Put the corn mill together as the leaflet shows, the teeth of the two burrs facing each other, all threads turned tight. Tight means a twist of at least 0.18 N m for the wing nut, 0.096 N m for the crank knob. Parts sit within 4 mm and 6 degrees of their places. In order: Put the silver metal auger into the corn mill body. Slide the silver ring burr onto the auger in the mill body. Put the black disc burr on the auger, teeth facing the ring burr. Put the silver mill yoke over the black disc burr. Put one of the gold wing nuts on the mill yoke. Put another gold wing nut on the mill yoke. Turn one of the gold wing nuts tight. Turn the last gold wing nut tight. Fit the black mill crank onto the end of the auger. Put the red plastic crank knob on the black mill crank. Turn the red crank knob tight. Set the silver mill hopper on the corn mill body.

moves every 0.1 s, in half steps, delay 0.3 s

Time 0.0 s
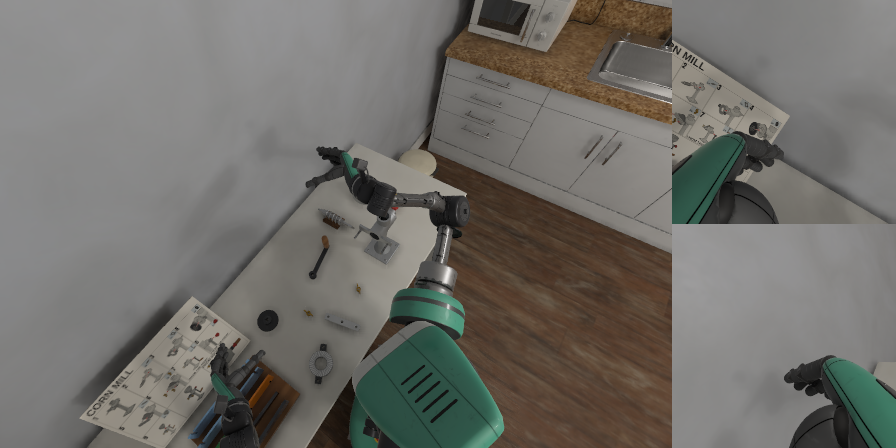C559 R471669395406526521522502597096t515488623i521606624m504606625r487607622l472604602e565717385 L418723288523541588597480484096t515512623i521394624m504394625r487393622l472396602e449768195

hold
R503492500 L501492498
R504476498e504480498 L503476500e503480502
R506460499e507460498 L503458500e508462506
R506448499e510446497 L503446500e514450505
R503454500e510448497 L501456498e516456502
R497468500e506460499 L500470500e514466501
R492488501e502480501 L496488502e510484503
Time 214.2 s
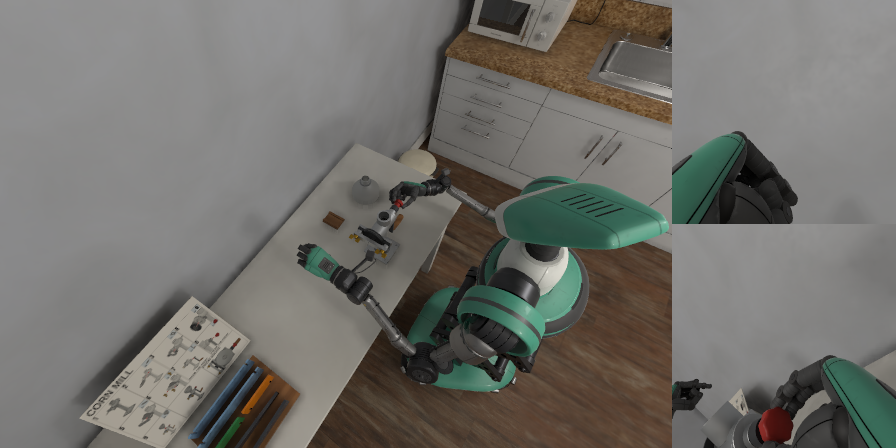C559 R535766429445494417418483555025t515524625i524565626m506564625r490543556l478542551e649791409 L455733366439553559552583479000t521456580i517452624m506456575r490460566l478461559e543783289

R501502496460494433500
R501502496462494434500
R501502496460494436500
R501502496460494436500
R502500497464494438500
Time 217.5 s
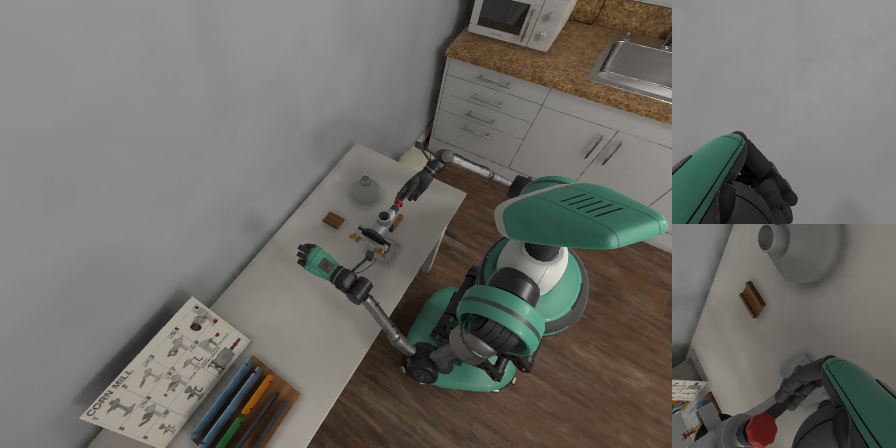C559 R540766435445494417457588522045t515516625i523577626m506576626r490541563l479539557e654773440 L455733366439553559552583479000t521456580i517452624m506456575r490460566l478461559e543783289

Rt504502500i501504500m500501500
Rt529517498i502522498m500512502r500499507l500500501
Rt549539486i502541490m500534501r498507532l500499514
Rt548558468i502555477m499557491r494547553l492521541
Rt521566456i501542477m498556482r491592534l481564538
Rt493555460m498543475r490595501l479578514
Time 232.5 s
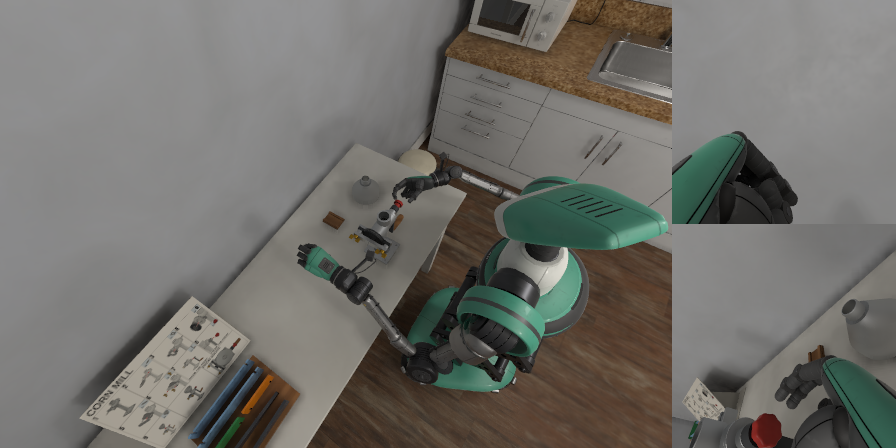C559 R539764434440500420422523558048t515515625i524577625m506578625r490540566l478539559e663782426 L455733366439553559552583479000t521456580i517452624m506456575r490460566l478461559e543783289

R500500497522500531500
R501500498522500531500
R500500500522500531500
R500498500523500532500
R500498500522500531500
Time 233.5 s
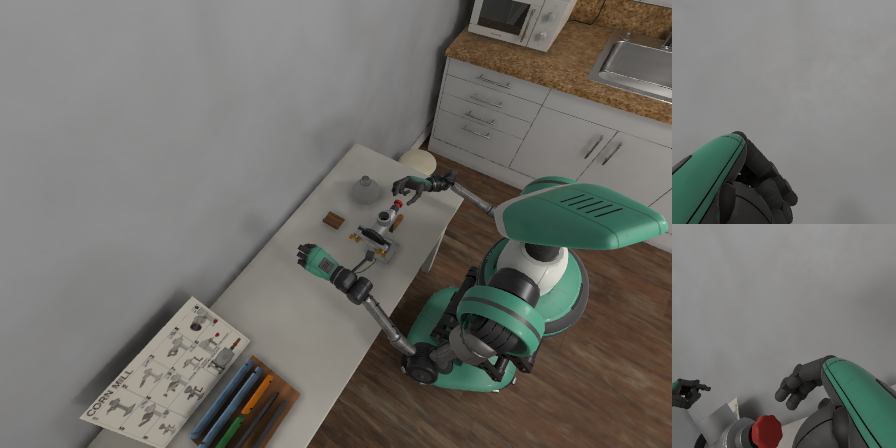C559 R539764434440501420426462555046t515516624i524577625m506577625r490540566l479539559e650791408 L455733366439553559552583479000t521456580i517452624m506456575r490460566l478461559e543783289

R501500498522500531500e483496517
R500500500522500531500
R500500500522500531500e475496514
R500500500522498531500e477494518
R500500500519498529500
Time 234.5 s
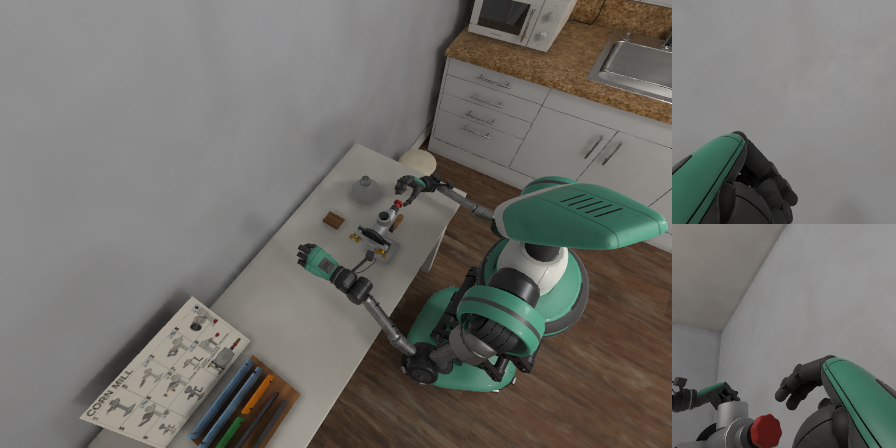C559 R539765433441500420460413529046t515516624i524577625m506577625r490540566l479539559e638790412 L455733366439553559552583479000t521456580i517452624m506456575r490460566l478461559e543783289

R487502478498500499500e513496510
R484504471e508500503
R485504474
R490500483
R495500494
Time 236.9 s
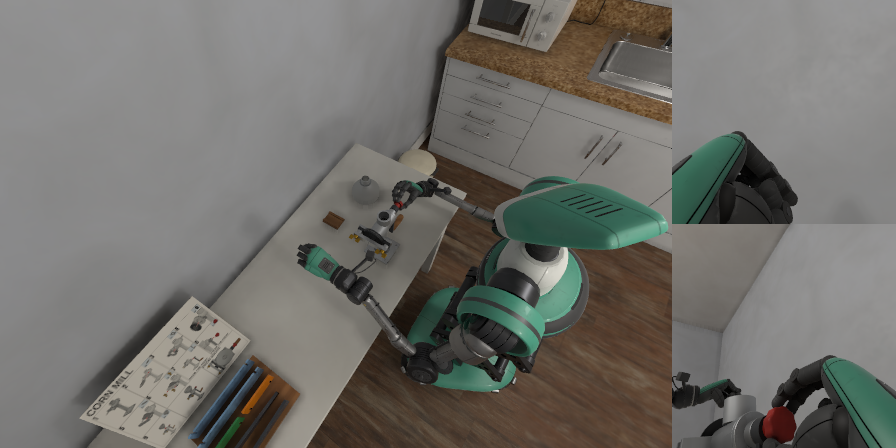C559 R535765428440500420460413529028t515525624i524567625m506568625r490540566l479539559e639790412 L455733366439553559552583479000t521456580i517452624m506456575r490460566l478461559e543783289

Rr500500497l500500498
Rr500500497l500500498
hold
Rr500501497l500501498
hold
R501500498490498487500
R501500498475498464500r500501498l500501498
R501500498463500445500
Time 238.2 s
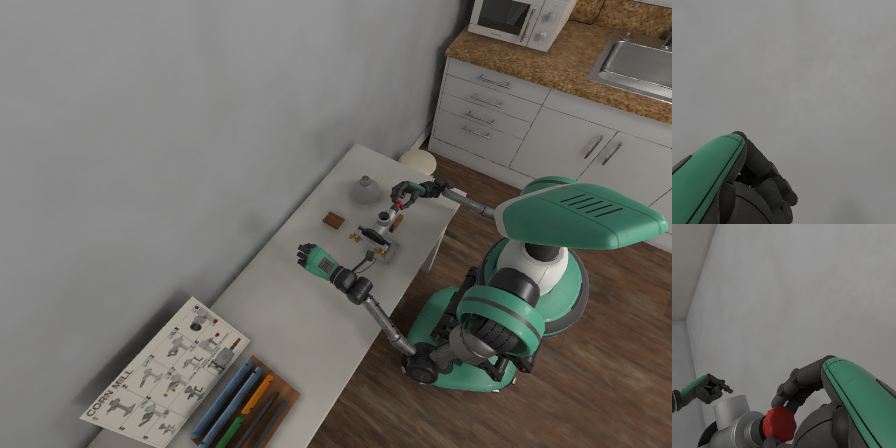C559 R535765428441500419437438546026t515526624i524566625m506568625r490542556l478541551e649790414 L455733366439553559552583479000t521456580i517452624m506456575r490460566l478461559e543783289

R501502498458500436500
R502502497458500436500
R501502498456500435500
R503502500456500435500
R503502500458500436500
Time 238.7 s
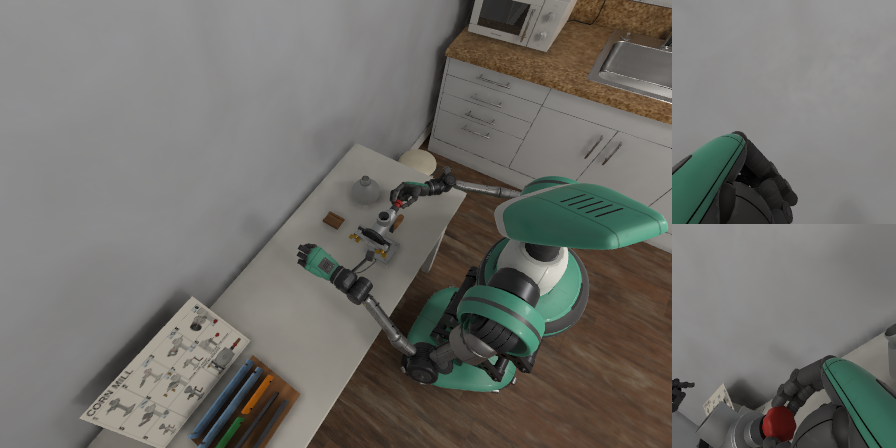C559 R535765428441500420420498559025t516527624i524567625m506568625r489543556l478541551e666774435 L455733366439553559552583479000t521456580i517452624m506456575r490460566l478461559e543783289

R503502500458500436500
R503502500458500436500
R503502500458500436500t499520494m500489496
R503502500458500436500
R503502500456498438500
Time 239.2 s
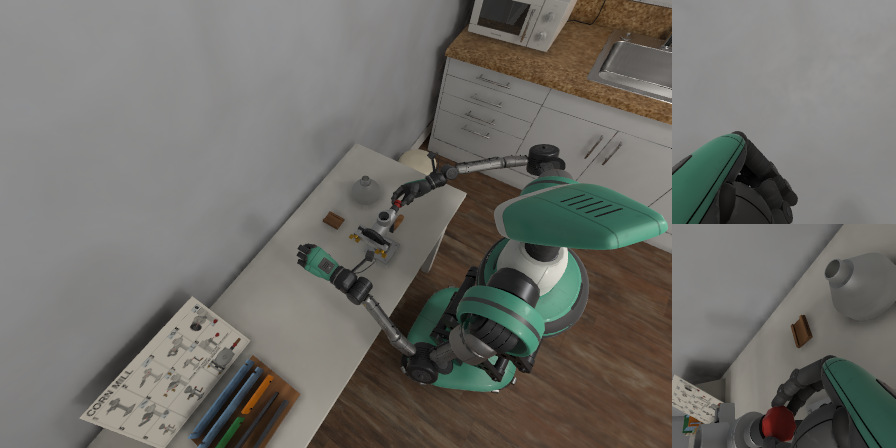C559 R535765428440499420432554550025t517526624i524566625m506567625r489543556l478541551e665747455 L455733366439553559552583479000t521456580i517452624m506456575r490460566l478461559e543783289

R503500500465498449500
R503500500481498471500
hold
hold
R503498500500500500500
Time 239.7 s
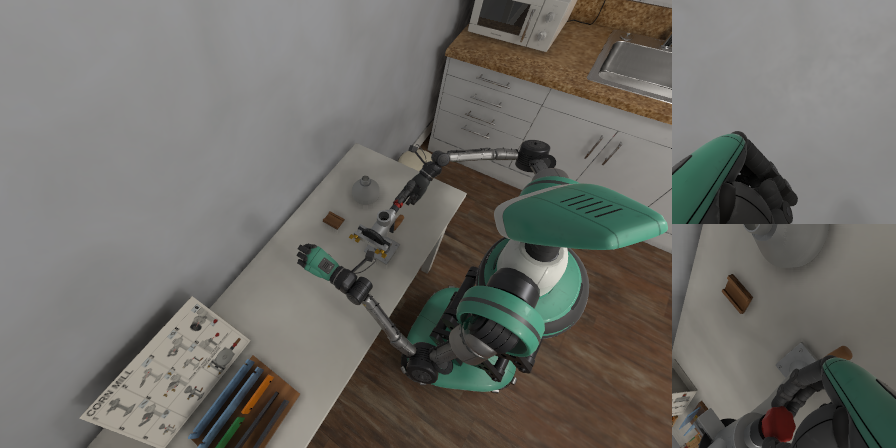C559 R535765428440500420475595518025t516526624i524566625m506567625r489543556l478541551e656746458 L455733366439553559552583479000t521456580i517452624m506456575r490460566l478461559e543783289

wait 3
Rt499517495i498491497m500491497
Rt499507498i499496499m500496499
Rt500499500i500501500m500501500
Rt500499500i500501500
Rt500499500i500502500m500502500
Rt500498500i500502500m500502500
Rt500496500i500505500m500504500
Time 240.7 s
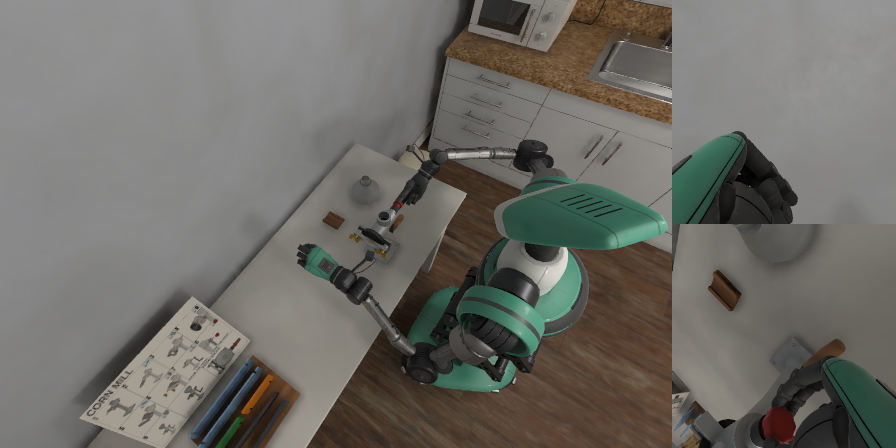C559 R535765428440500420480597516028t516524624i524567625m506568625r489543556l478541551e654746458 L455733366439553559552583479000t521456580i517452624m506456575r490460566l478461559e543783289

Rt499492500i500510500m500508500r500499502l501498503
Rt499494500i500508500r500498506l501498505
Ri500504500r500498504l500499504
Rr500498506l500500502
Rr500499505l500500502
hold
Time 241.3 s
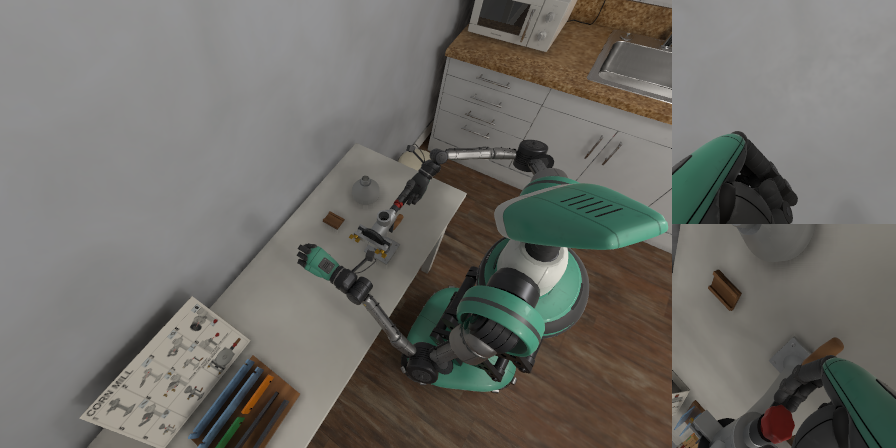C559 R535765428440500420480597516044t515518624i524577625m506576625r490542558l479540553e655746458 L455733366439553559552583479000t521456580i517452624m506456575r490460566l478461559e543783289

R500502500506498509500
R502504501515498521500r500500501l501500502
R503504502520498530500m501500500
R504502501521500533500
R503500500522500534500l500500501
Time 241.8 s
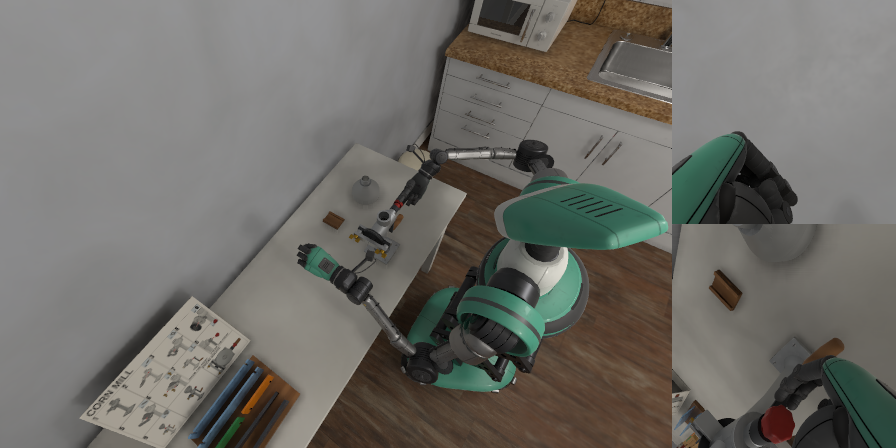C559 R535765428440500420478596517046t515516624i524577625m506577625r490540565l478539557e655746458 L455733366439553559552583479000t521456580i517452624m506456575r490460566l478461559e543783289

R501498498523500532500l500500501
R500498500523500532500
R500500500522502534500
R500500500522502534500
R500500500522500534500
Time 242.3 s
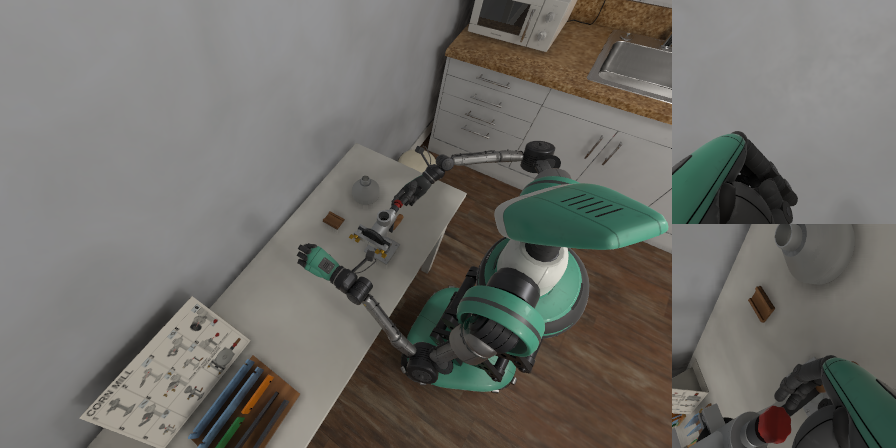C559 R536765428441500419456584532046t515516624i524577625m507577625r490540566l478539559e661746456 L455733366439553559552583479000t521456580i517452624m506456575r490460566l478461559e543783289

R500500500523500532500
R500500500522500531500
R501498498521500533500
R501498498522500534500
R500500497522500534500
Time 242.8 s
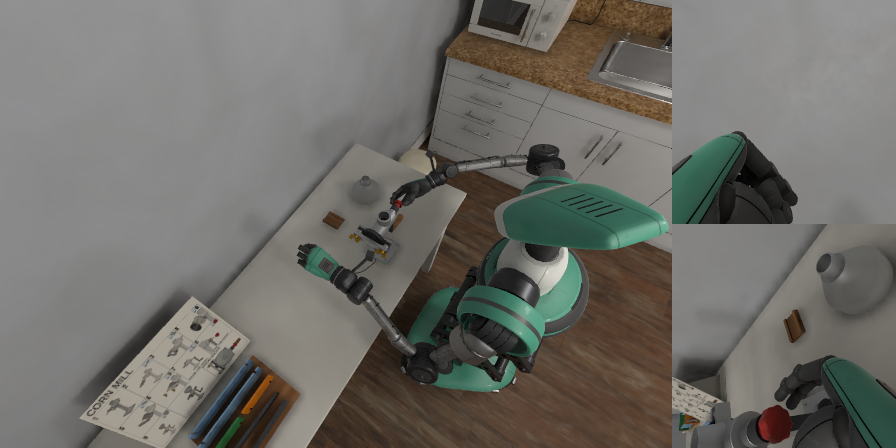C559 R535765428441500419434557549046t515516624i524577625m507577625r490540566l478539559e665749454 L455733366439553559552583479000t521456580i517452624m506456575r490460566l478461559e543783289

R498500499522500534500
R500500500522500534500
R500498500523500532500
R501498498523500532500
R501500498522500534500
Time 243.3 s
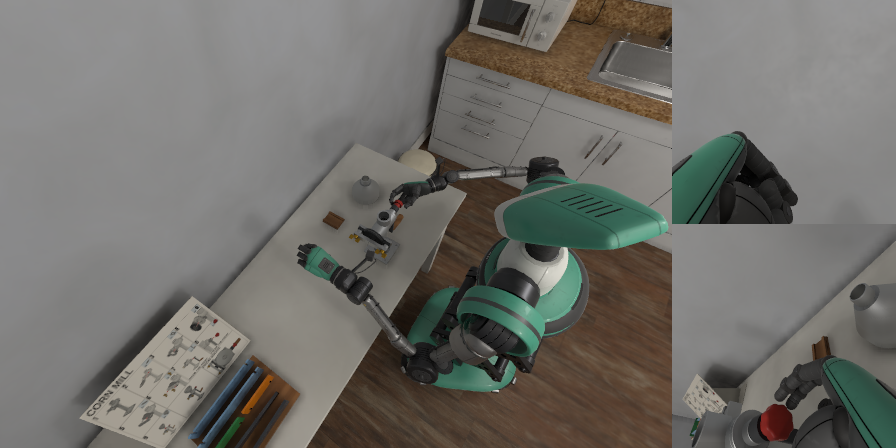C559 R535765428441500419422526557046t515516624i524577625m507577625r490540566l478539559e667760447 L455733366439553559552583479000t521456580i517452624m506456575r490460566l478461559e543783289

R500500500522500534500
R500498500524502535500
R498498499524500535500
R500502497522500534500
R500500497523500532500e465530454
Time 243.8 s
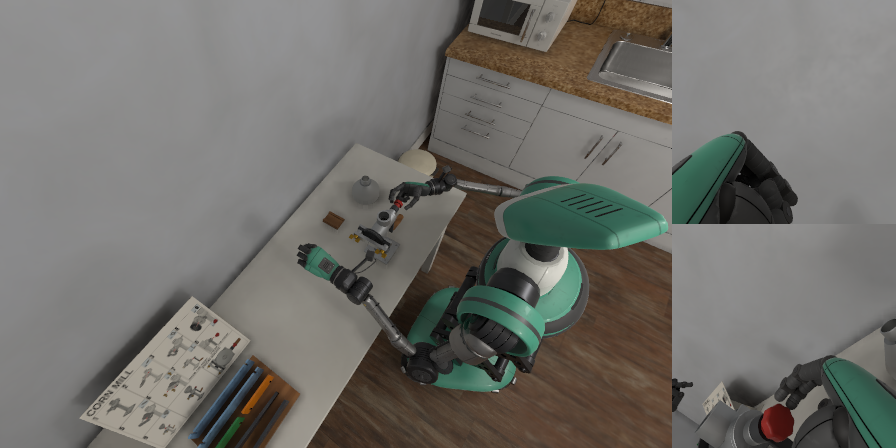C559 R536765428441500419420491559046t515516624i524577625m507577625r490540566l478539559e665778431 L455733366439553559552583479000t521456580i517452624m506456575r490460566l478461559e543783289

R501498498523500532500
R500496500522500534500
R500500500522500534500
R500500500523500532500
R500500500523500532500
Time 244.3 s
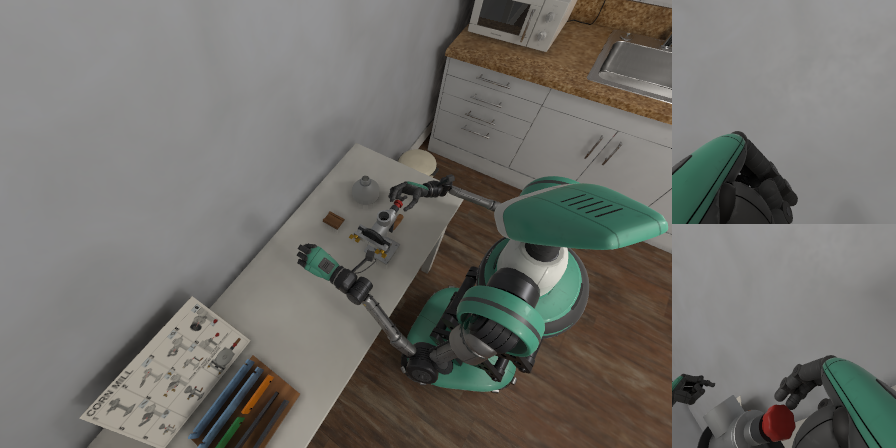C559 R536765428441500419427457554046t515516624i524577625m507577625r490540566l478539559e656787417 L455733366439553559552583479000t521456580i517452624m506456575r490460566l478461559e543783289

R500498500522500534500
R500500500522500534500
R500498500523500532500
R500500500523500532500
R500500500516500522500
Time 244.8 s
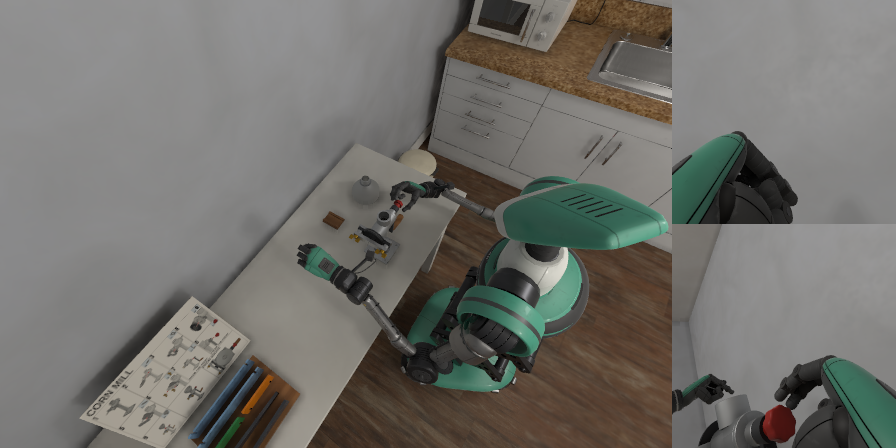C559 R536765428441500420444429542046t515516624i524577625m507577625r490540566l478539559e645791411 L455733366439553559552583479000t521456580i517452624m506456575r490460566l478461559e543783289

hold
hold
R500498500500500500500t500502500i500498500m500498500
Rt500505500i500495500m500495500
R500500500i500495500
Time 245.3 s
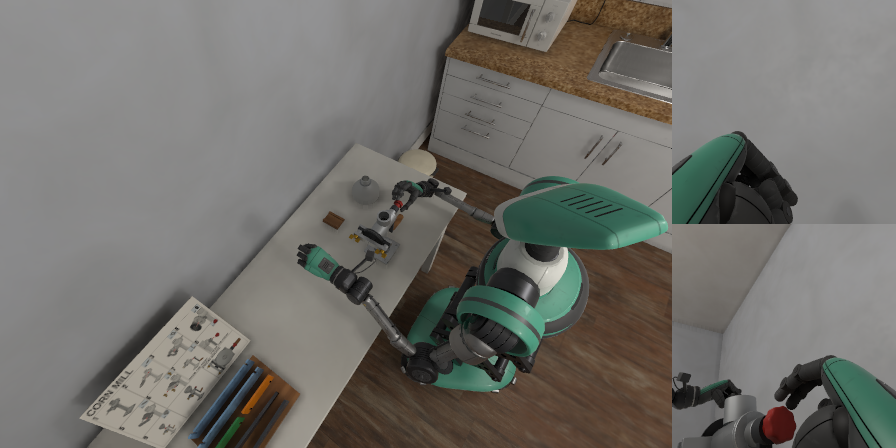C559 R536765428440500420460413529046t515516624i524577625m507577625r490540566l478539559e638791410 L455733366439553559552583479000t521456580i517452624m506456575r490460566l478461559e543783289

Rt500504500i500495500m500495500
Rt500504500i500495500m500495500
Ri500495500m500495500
Rt500504500i500494500m500495500
Rt500504500i500494500m499500500
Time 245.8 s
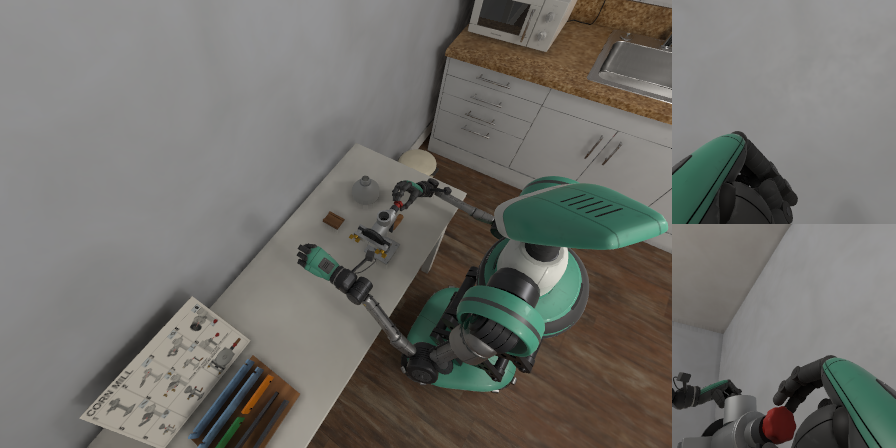C559 R536765428440500420460413529036t515521624i524572625m507572625r490540566l478539559e638791410 L455733366439553559552583479000t521456580i517452624m506456575r490460566l478461559e543783289

Rt500504500i499499499m500501499
Rt500501500i499497499m500497499
Rt500509498i499493498m500492498r500500499l501500499
Rt501514496i499489498m499489497r500500497l501500497
Rt501517495i498489497m499489496
Rt502519494i498489497m500489496r500500497
Rt502521494i498488497m500488496r500500497l501500498
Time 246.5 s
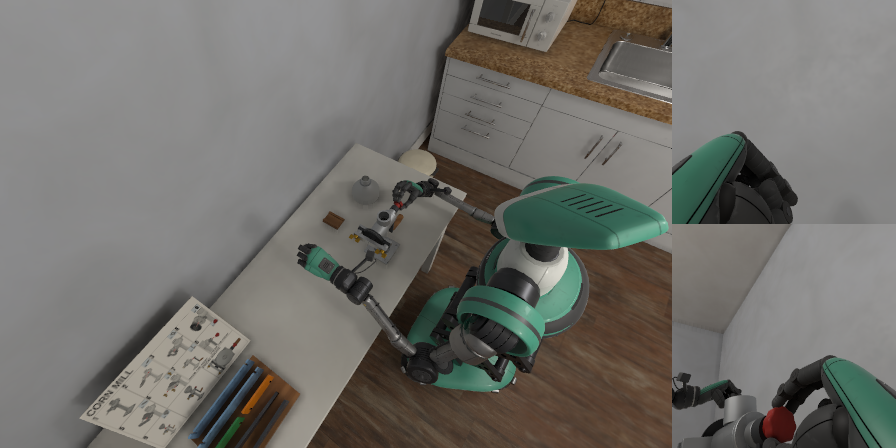C559 R536765428440500420461413529027t515526624i524567625m507569625r490540566l478539559e638791410 L455733366439553559552583479000t521456580i517452624m506456575r490460566l478461559e543783289

Rl501501498
Rt502520494i498488496r500500497l500501498
Rr500501497l500500498
hold
Rr500501497l500501498
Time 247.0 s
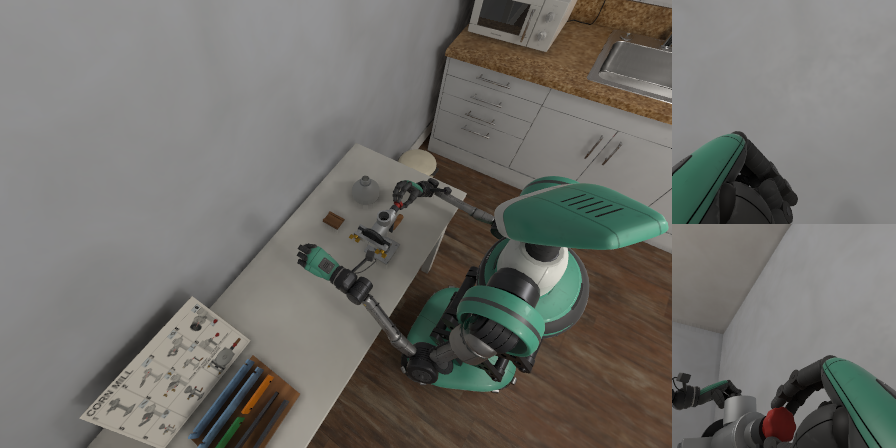C559 R536765428440500420461413529025t515527624i524565626m506568625r490540561l479540554e638791410 L455733366439553559552583479000t521456580i517452624m506456575r490460566l478461559e543783289

R500500500494500491500
R500500500478500469500
R501500498464498448500r500501499l500501499
R501502498458500439500
R501502498456500438500
R501502498456500438500r500502499
R501502498458500436500
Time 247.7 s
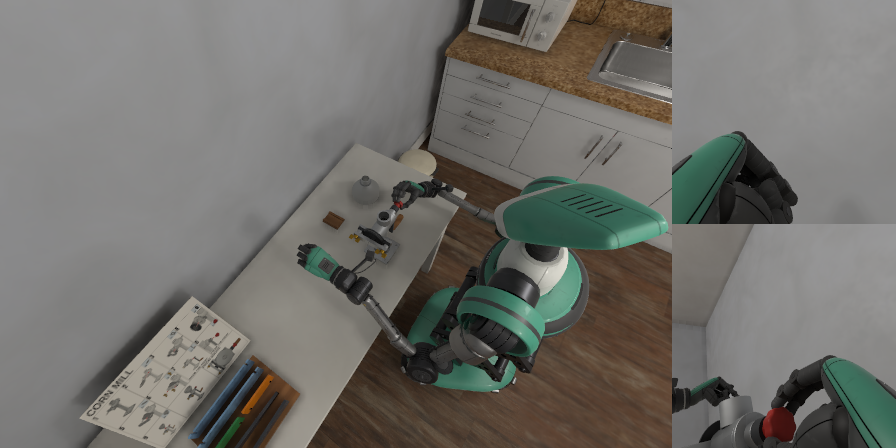C559 R536765428441500419446426540025t515527624i524565625m506568625r490541557l478541552e644791410 L455733366439553559552583479000t521456580i517452624m506456575r490460566l478461559e543783289

R501502498458500436500
R501502498456500435500
R501502498455498437500
R501502498456498438500
R503502500458500436500
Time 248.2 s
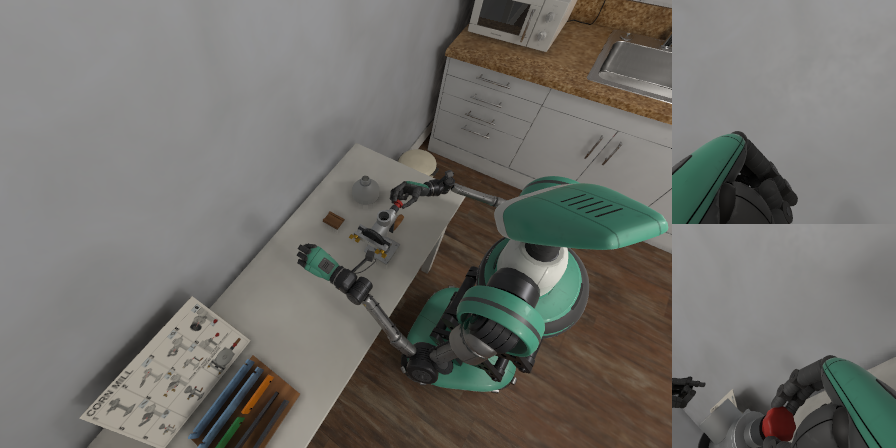C559 R535765428441500420421482558025t516527624i524566625m506568625r490543556l478542551e662783424 L455733366439553559552583479000t521456580i517452624m506456575r490460566l478461559e543783289

R503502500458500436500t500520494
R503502500456500435500
R504502498456500435500
R503502500456500435500
R503502500458500436500
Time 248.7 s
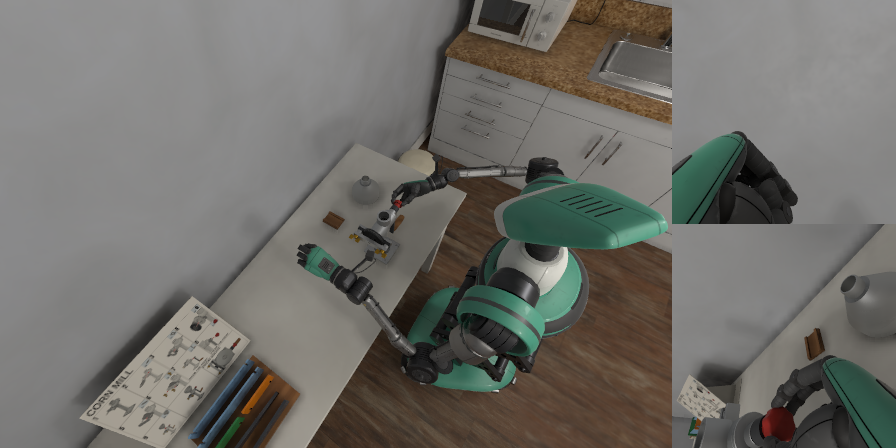C559 R535764428440499420428545553025t516527624i524566625m506568625r490543556l478542551e667756450 L455733366439553559552583479000t521456580i517452624m506456575r490460566l478461559e543783289

R503502500458498436500
R503500500463498445500t499521493m500490496
R504500498478498469500
hold
hold
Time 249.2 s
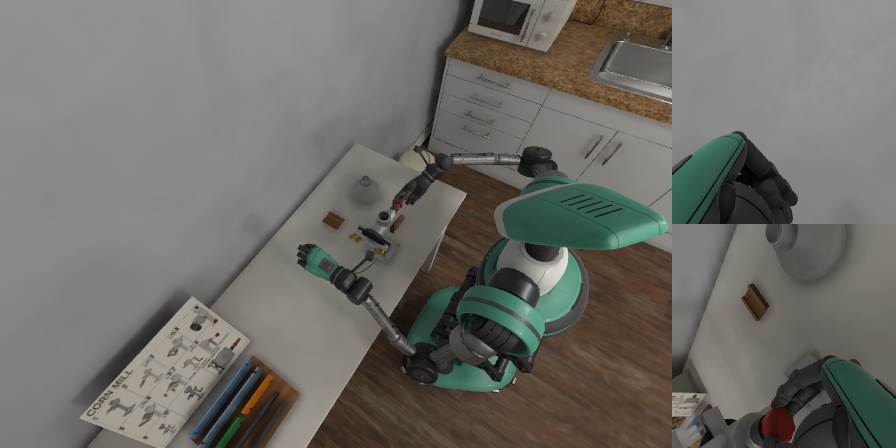C559 R535764428439499420461587529025t516526624i524565625m506567625r490543556l478542551e658751455 L455733366439553559552583479000t521456580i517452624m506456575r490460566l478461559e543783289

hold
R503498500500500500500
hold
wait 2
Rt499515496i499492498m499492498
Rt500504499i500498499m500498499
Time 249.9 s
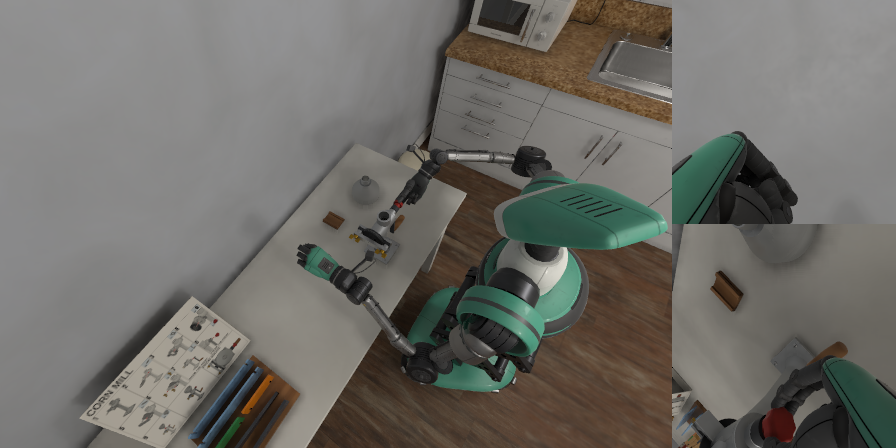C559 R535764428440500420479596516025t516526624i524565625m506568625r490543556l478542551e654751456 L455733366439553559552583479000t521456580i517452624m506456575r490460566l478461559e543783289

Rt500499500i500501500m500501500
Rt500499500i500501500m500501500
Rt500498500i499502500m500502500
Rt500498500i499502500m500502500
Rt499494500i499507500m500506500r500499502l500499501
Rt499493500i499511500m500507500r500498504l501498503
Ri500509500r500496505l501498506
Ri500504500r500498506l500499504
hold
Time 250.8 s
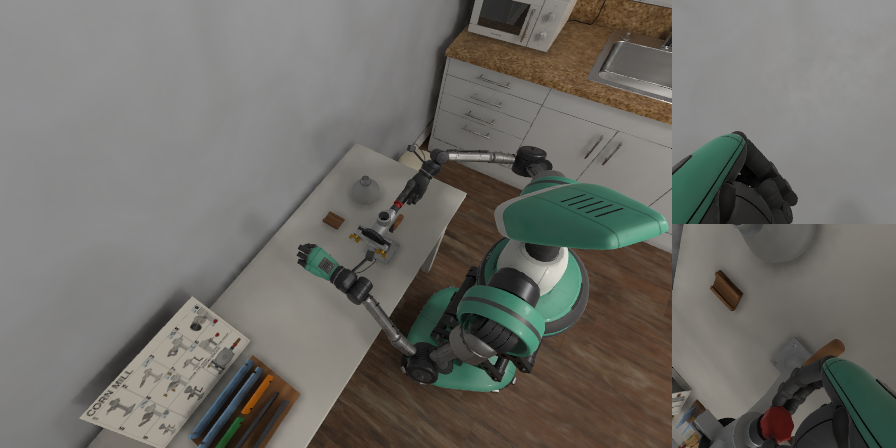C559 R535764428440500420478596516033t516522624i524570625m507571626r490543556l478542551e655751456 L455733366439553559552583479000t521456580i517452624m506456575r490460566l478461559e543783289

Rt500499500i500499500r500501503l500500502
R500500500503500502500i500499500r500500502
R501502498509498512500r500500502
R503504500516498522500r500500502l500500501
R503504500521498528500l500500501
